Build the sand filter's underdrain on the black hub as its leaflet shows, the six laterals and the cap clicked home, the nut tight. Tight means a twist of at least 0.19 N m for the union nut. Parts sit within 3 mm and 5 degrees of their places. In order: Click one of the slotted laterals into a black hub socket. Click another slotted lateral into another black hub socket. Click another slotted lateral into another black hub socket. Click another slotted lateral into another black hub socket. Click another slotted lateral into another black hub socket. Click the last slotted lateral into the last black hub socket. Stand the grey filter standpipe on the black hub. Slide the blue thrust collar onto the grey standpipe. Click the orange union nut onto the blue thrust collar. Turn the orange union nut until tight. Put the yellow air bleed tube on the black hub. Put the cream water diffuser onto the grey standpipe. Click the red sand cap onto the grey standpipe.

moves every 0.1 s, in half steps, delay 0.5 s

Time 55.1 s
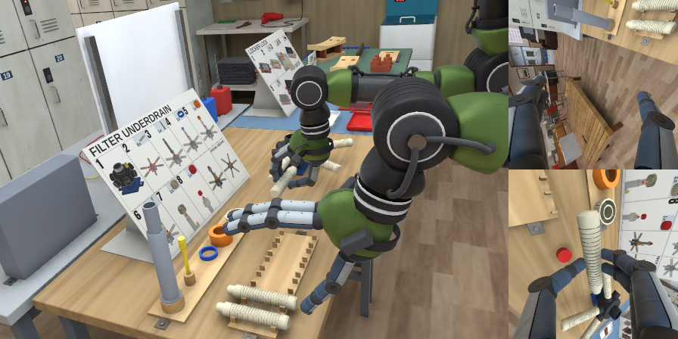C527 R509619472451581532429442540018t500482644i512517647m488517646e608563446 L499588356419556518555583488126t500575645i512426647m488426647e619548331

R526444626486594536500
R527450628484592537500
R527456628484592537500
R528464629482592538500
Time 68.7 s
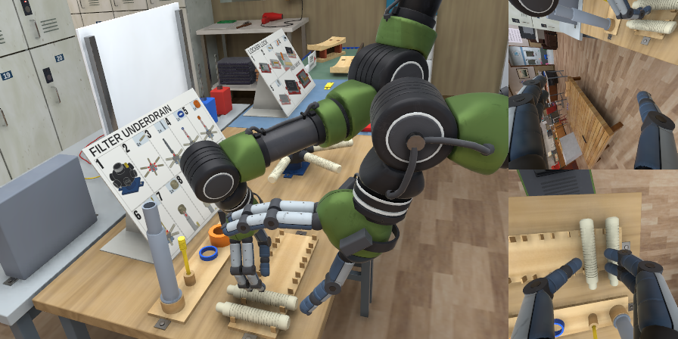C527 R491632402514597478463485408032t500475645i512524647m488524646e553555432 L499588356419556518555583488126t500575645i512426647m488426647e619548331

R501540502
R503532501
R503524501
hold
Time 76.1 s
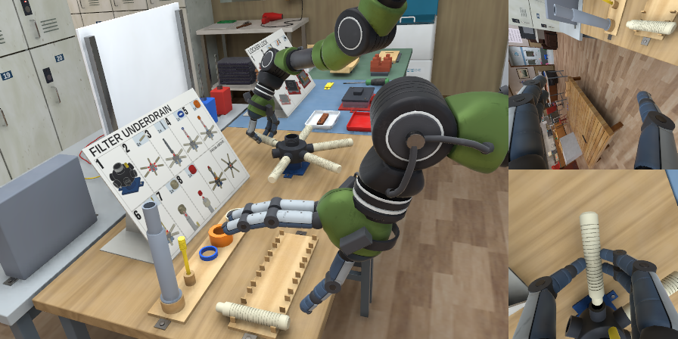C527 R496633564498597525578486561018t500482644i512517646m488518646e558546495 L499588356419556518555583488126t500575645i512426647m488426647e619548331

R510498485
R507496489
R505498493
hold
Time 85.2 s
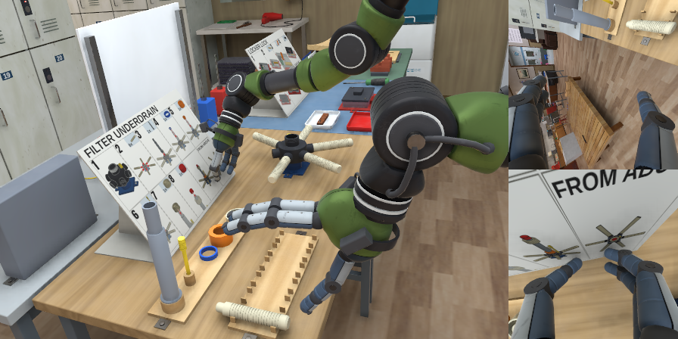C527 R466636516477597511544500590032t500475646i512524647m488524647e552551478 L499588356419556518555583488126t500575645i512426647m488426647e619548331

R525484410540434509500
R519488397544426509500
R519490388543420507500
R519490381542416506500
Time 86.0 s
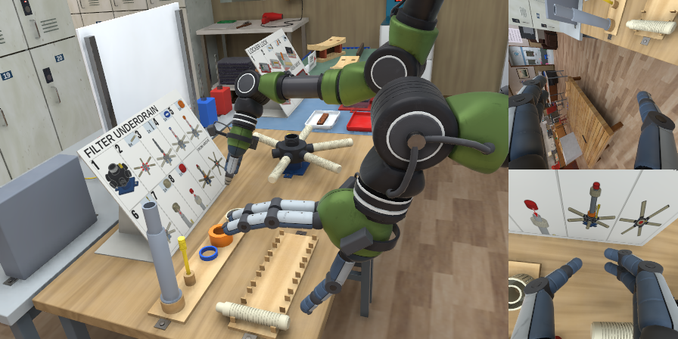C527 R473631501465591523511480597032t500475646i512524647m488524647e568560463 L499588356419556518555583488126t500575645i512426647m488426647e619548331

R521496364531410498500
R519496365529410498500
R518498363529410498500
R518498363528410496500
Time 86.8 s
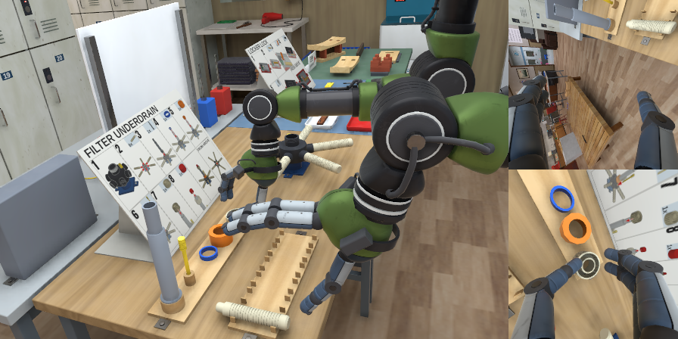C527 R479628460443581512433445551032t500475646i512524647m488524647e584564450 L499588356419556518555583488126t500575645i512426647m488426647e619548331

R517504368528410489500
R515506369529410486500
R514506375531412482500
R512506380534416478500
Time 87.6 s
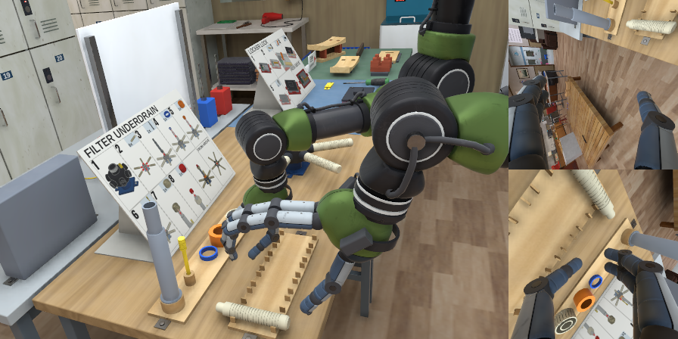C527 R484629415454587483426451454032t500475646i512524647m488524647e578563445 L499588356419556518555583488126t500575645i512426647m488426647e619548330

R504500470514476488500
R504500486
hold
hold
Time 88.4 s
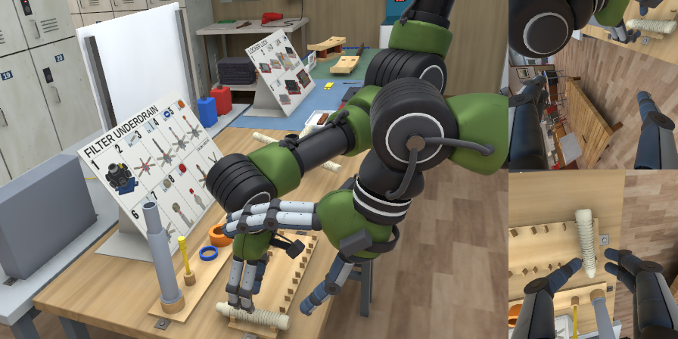C527 R487632390484598489464484408032t500475646i512524647m488524647e559556428 L499588356419556518555583488126t500575645i512426647m488426647e619548331

hold
R502500503
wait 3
R502504503
R503512505500502500500
R501524506
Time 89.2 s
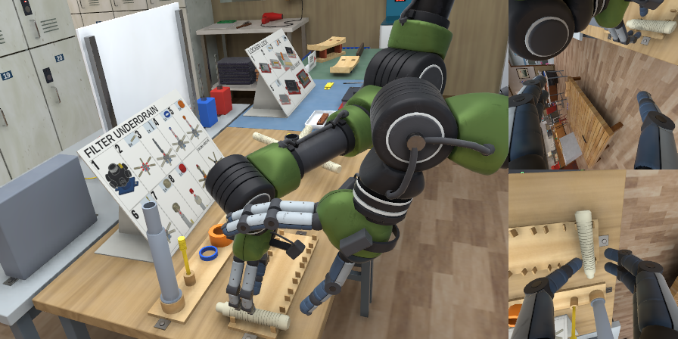C527 R487632390485598489465484408032t500475646i512524647m488524647e559556428 L499588356419556518555583488126t500575645i512426647m488426647e619548331

R501534506500504500500
R501540506
R502540503
R503532501
R503524501
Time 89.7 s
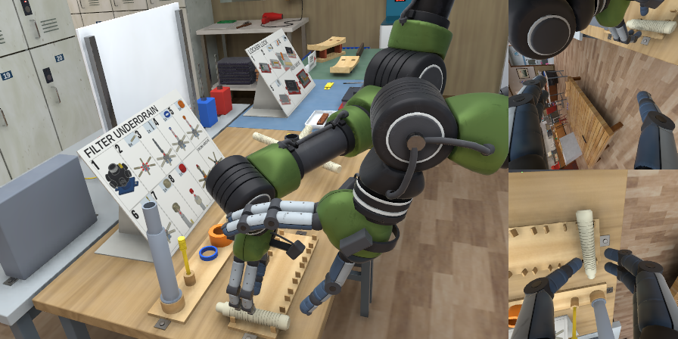C527 R487633391485598489464484408032t500475646i512524647m488524647e559556428 L499588356419556518555583488126t500575645i512426647m488426647e619548331

hold
hold
hold
hold
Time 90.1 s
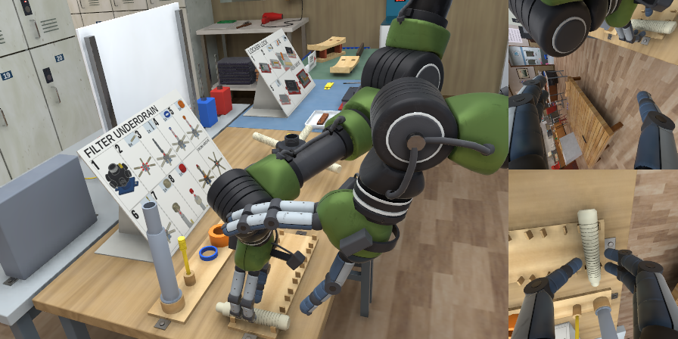C527 R487639392485598490463485408032t500475646i512524647m488524647e557555427 L499588356419556518555583488126t500575645i512426647m488426647e619548331

Rt500504500i500496500m500495500
Rt500505500i500495500
Rt500505500i500495500m500495500
Rt500505500i500495500m500495500
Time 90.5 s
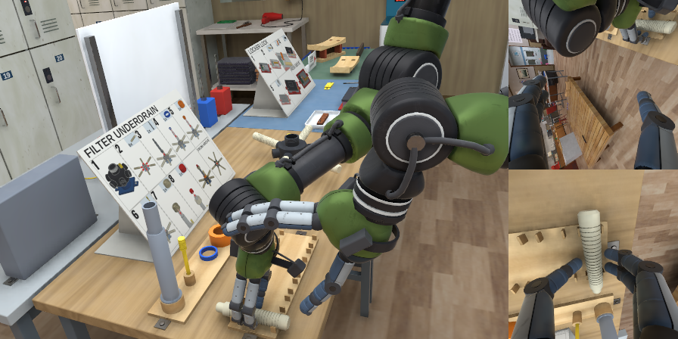C527 R487642392485598490463484409032t500475646i512524647m488524647e557555426 L499588356419556518555583488126t500575645i512426647m488426647e619548331

Rt500505500i500498500m500499500
Rt500504499i500497499m500496499
Rt500513495i500490496m500489496
Rt500521490i500483493m500482493
Rt500523488i500481492m500480491
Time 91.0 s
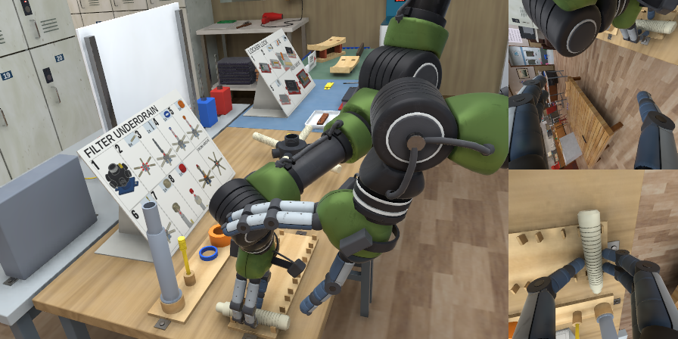C527 R487642392485598490463484409024t500479646i512520647m488520647e557555426 L499588356419556518555583488126t500575645i512426647m488426647e619548331

R501492502i500480493m500479492
R501482502
R502468508499504503500t500521490i500480492
R502460520497510506500
R502462547492528514500
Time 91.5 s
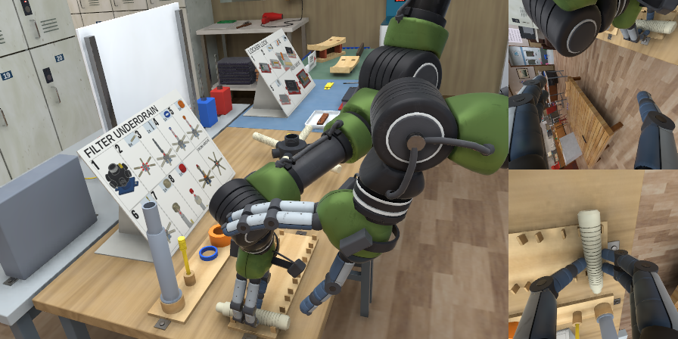C527 R487642392485598490463484409018t500483645i512519646m488518647e557555426 L499588356419556518555583488126t500575645i512426647m488426647e619548331

R502468580487546521500
R503478618483564526500
R502486644482578529500
R501490663484586528500
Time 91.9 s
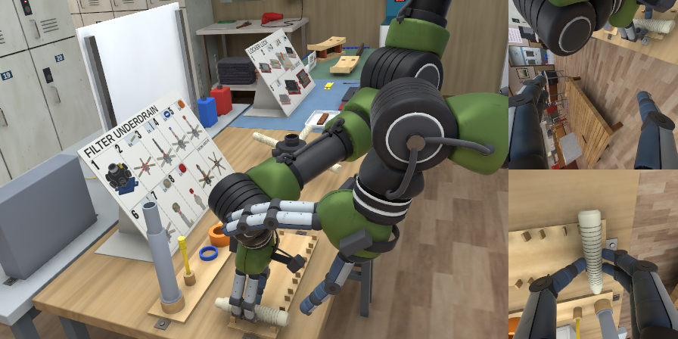C527 R487639392484598490462484409018t500483644i512519647m488518647e557555427 L499588356419556518555583488126t500575645i512426647m488426647e619548331

R500492673486592524500
R499492676489592520500
R497492677490594519500
R497492677491592517500
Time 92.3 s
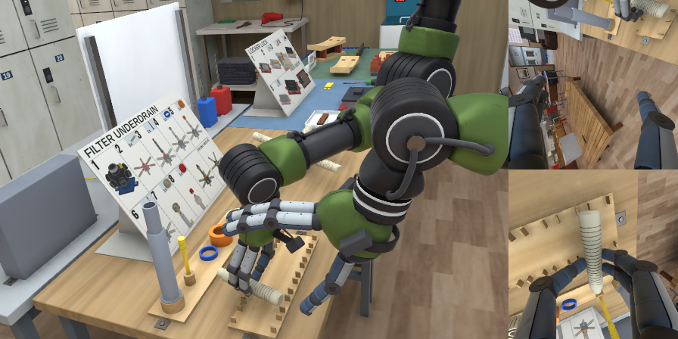C527 R486634405470595489443473423018t500483644i512519646m488518647e566560436 L499588356419556518555583488126t500575645i512426647m488426647e619548331

R497492677493592516500
R495490678494592513500
R495492678495594512500
R495492678494594510500
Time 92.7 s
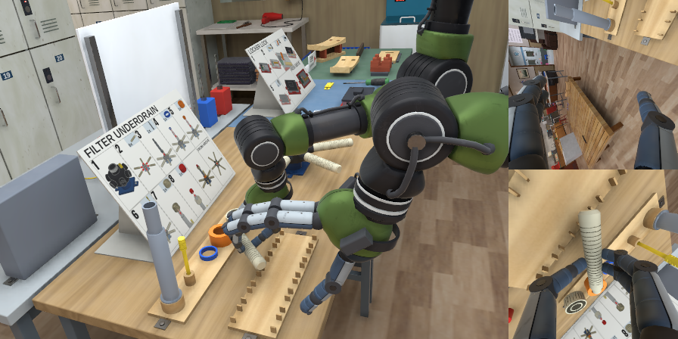C527 R485633433455589500418458462018t500483644i512519646m488518647e578563446 L499588356419556518555583488126t500575645i512426647m488426647e619548331

R494492679494592510500
R494490679493592508500
R492490680492592507500
R493490677490592503500
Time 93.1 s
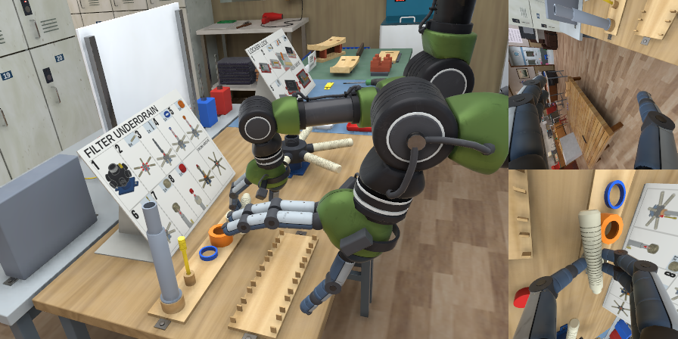C527 R484631462453586520414450508018t500483644i512519646m488518647e581564449 L499588356419556518555583488126t500575645i512426647m488426647e619548331

R492490675490592499500
R493490665487590494500
R494494651485586490500
R500502617487568489500
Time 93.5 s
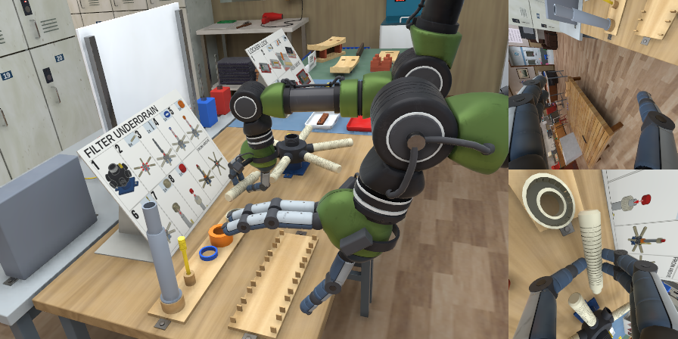C527 R483630491464585539432448551018t500483644i512519646m488518647e575563453 L499588356419556518555583488126t500575645i512426647m488426647e619548331

R506512584489550488500
R511516547493528492500
R512514521
R509510504
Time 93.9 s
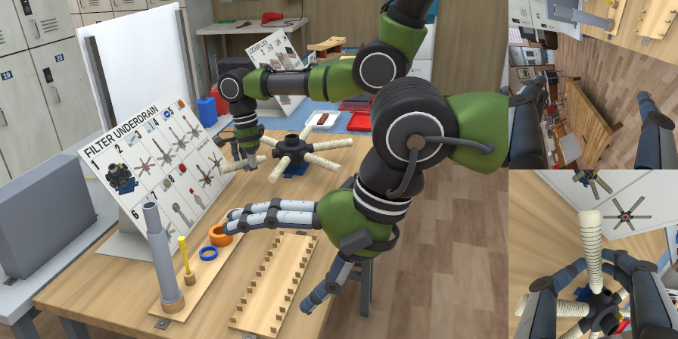C527 R482629519487588546466453581018t500483644i512519646m488518647e560558465 L499588356419556518555583488126t500575645i512426647m488426647e619548331

R504504500
Rt500520491i500480492m500479491
hold
hold
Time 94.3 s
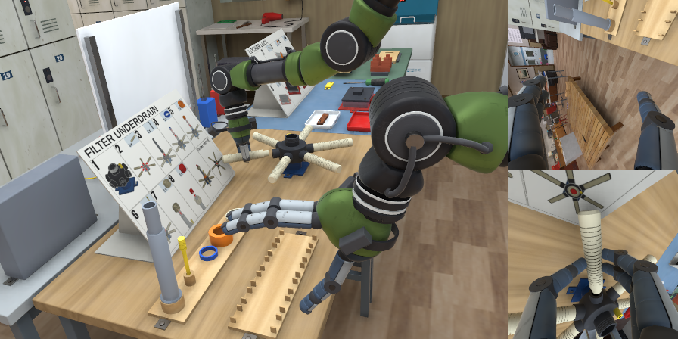C527 R483632532504591542486459590018t500483644i512519646m488518647e548549478 L499588356419556518555583488126t500575645i512426647m488426647e619548331

hold
hold
hold
hold
R502498496
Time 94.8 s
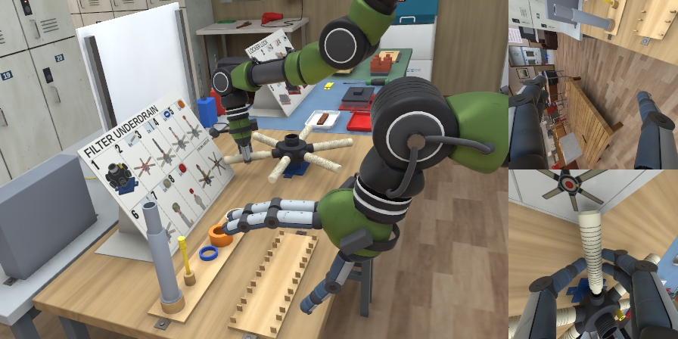C527 R484633532505591542487459590018t500483644i512518646m488518647e547548479 L499588356419556518555583488126t500575645i512426647m488426647e619548331

hold
R502498496
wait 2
R505496497
R510496497
R518496499499500503500
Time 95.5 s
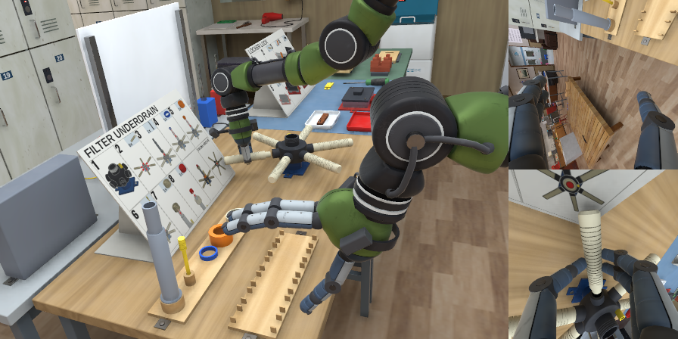C527 R484633532505591542487459590018t500483644i512518646m488518647e547548479 L499588356419556518555583488126t500575645i512426647m488426647e619548331

R521496500
R522498501
R516498500
R512498500
hold
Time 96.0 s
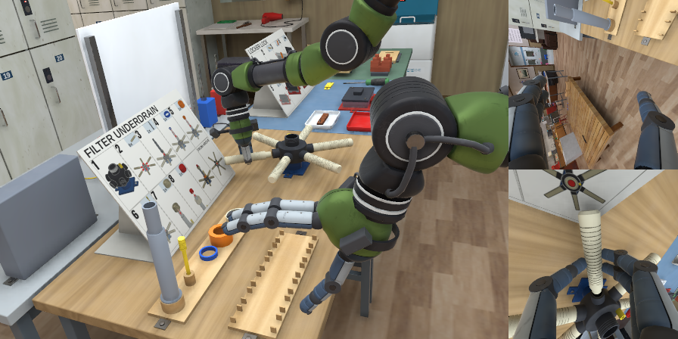C527 R484633532505591542487459590018t500483644i512518646m488518647e548549478 L499588356419556518555583488126t500575645i512426647m488426647e619548331

hold
hold
R508498498
R513498499
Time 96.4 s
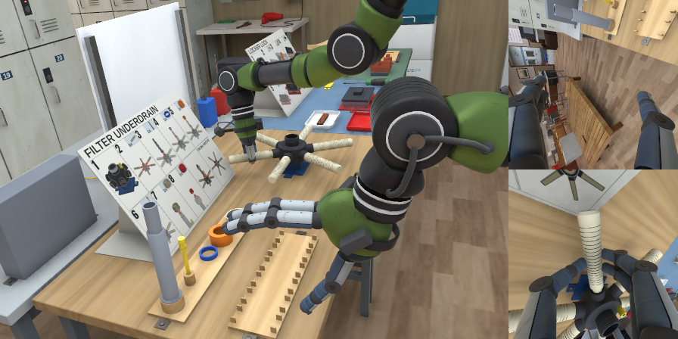C527 R487632532503591541487459591018t500483644i512518646m488518647e551551477 L499588356419556518555583488126t500575645i512426647m488426647e619548331

R519498501
R523498501
R524498502
R528500500
R526500501
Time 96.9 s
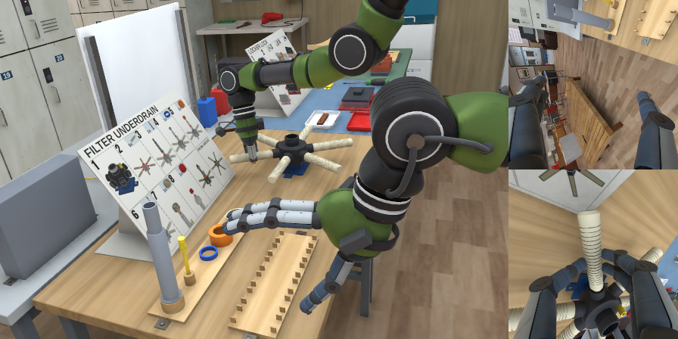C527 R488633532503591541487459591018t500483644i512518646m488518647e552551477 L499588356419556518555583488126t500575645i512426647m488426647e619548331

R522500499t500522490i500481493m500480492
R512500498
R502500496
R497500495
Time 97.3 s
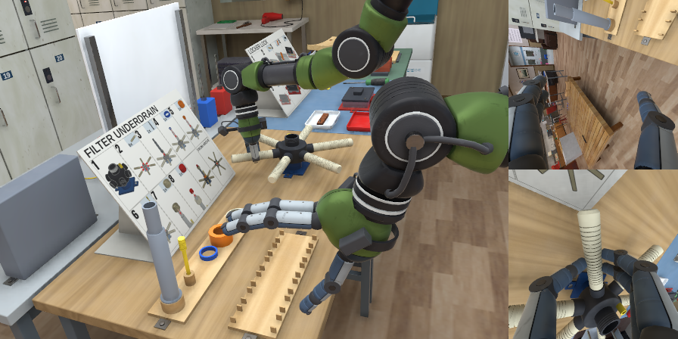C527 R489632533502591541487459590018t500483644i512518646m488518647e554552476 L499588356419556518555583488126t500575645i512426647m488426647e619548331

R493500495
R494498497
hold
hold
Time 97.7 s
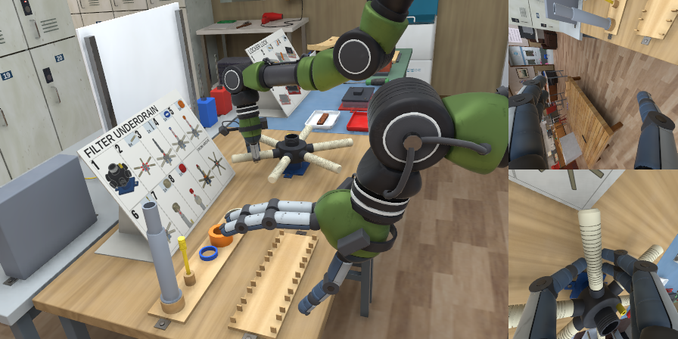C527 R489632533502591541487459590018t500483644i512519647m488518647e555553476 L498588356419556518555583488126t500575645i512426647m488426647e619547330

hold
R501498497t500517493i500485495m500485495
R505498497t500506498i500495499m500495499
R505498497t500499500i500501500m500501500
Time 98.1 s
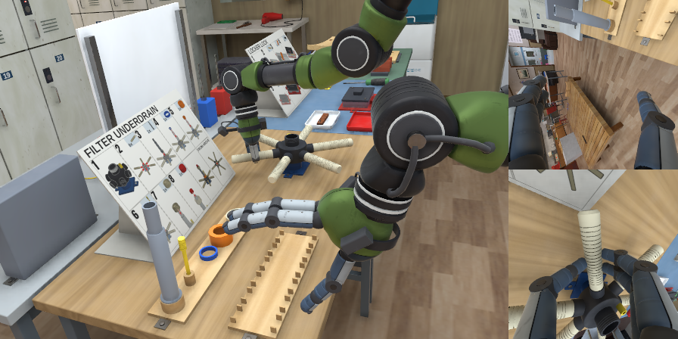C527 R489633533503591541488459590018t500483644i512519647m488518647e553552477 L499588356419556518554583487126t500575645i512426647m488426647e619547330

Rt500498500i500502500m500502500
R503498498t500497500i500503500m500502500
Rt500496500i500503499m500503499
hold
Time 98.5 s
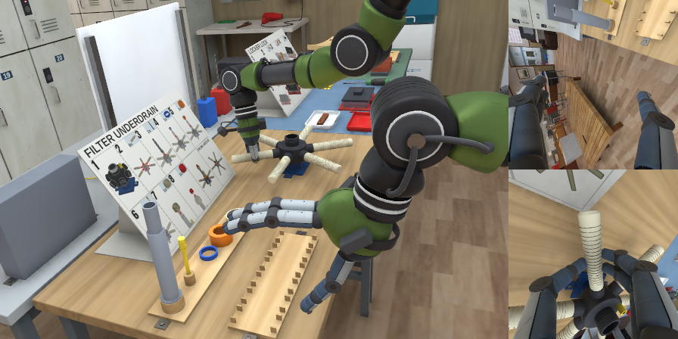C527 R489633533504591541488459591018t500483644i512519647m488519647e552551477 L499588356419556518555583487126t500575645i512426647m488426647e619548331

hold
Rt500498500i500501500
hold
Rt500498501
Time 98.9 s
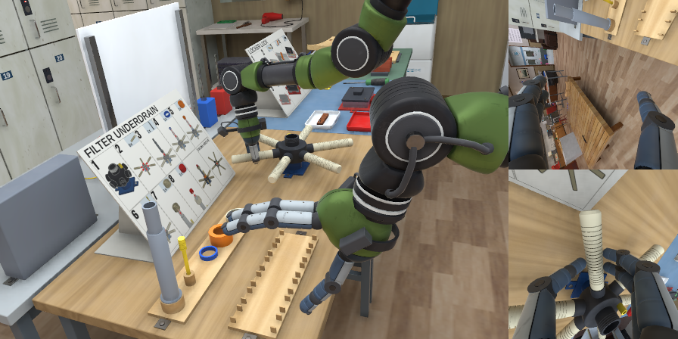C527 R489633532504591541487459591024t500481644i512522647m488522647e553552477 L499588356419556518555583488126t500575645i512426647m488426647e619548331

Rt500498501
R501494497t500493501i500505500m500505500
R501488495
R500474488502498499500
R500458479503494501500
R497450463507484500500
R495452438516468500500
R489464412525448500500
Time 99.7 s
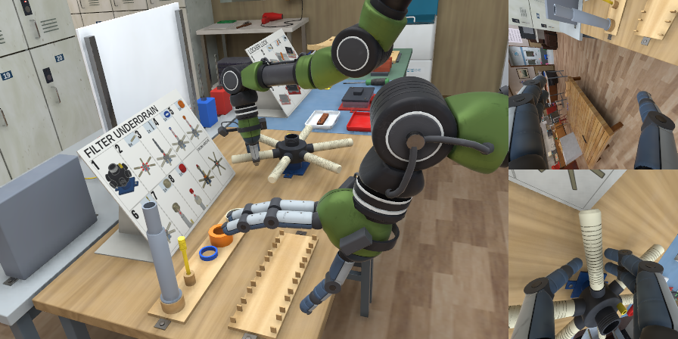C527 R489632532504591541488459591033t500475645i512525647m488525646e553552477 L499588356419556518555583488126t500575645i512426647m488426647e619548331

R486478383530432499500
R483488362533420497500
R482494347534414495500
R481496338533410493500
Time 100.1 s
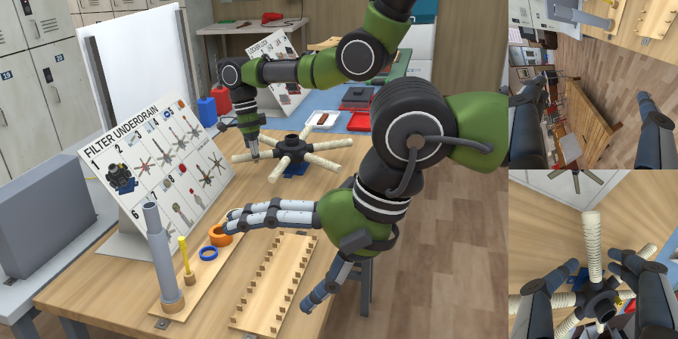C527 R489627530502590543485458590042t500470646i512529647m488529647e555554474 L499588356419556518555583488126t500575645i512426647m488426647e619548331

R481498334532410491500
R482496331529408490500
R483496330530408488500
R483496330530410488500
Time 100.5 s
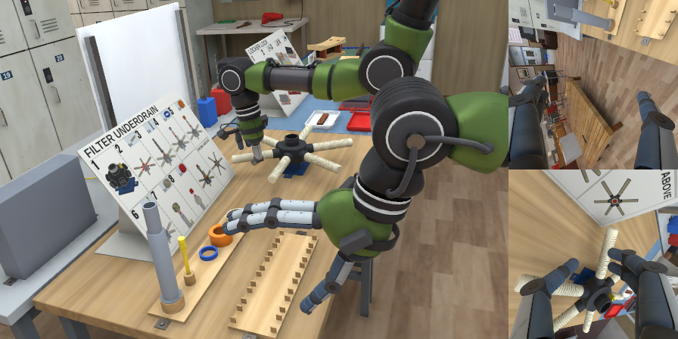C527 R486623514486583553457446573042t500470646i512529647m488529647e565560461 L499588356419556518555583488126t500575645i512426647m488426647e619548330

R482498328532410487500
R482498328532412487500
R481496326533412488500
R478496328534414487500
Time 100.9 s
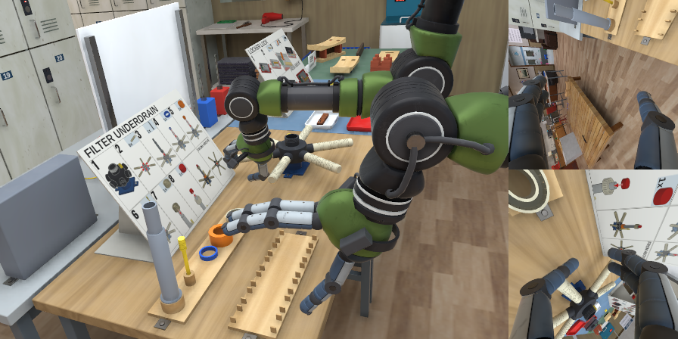C527 R482622488462575555428439533042t500470646i512529647m488529647e576563451 L499588356419556518555583488126t500575645i512426647m488426647e619548330

R475496328538416485500
R469496329541418483500
R464496332545420481500
R454496339549424481500
